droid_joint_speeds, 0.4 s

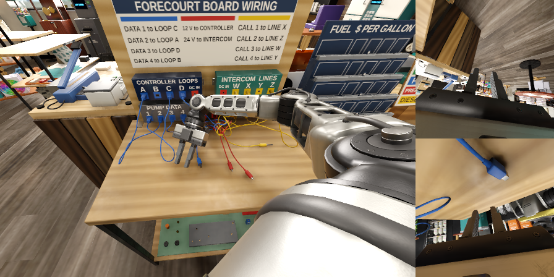R joints 60 54 -74 84 121 -81 -95, 410 -195 56, -31 65 -69, -90 -44 0, 27. L joints 69 84 -55 129 68 -74 47, 445 329 242, 65 0 -76, 0 100 0, 27. Torso joints 443. Base. Head -40 43. Camera 104 -53 472, 56 -47 -68, -64 -77 0

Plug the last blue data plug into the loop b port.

[0.23, -0.09, -0.17, -0.03, -0.25, -0.40, -0.39, 0.76, 0.00, 0.00, 0.00, 0.00, 0.00, 0.00, 0.00, 0.76, -0.001, 0.000, 0.000, 0.000, 0.00, 0.00]
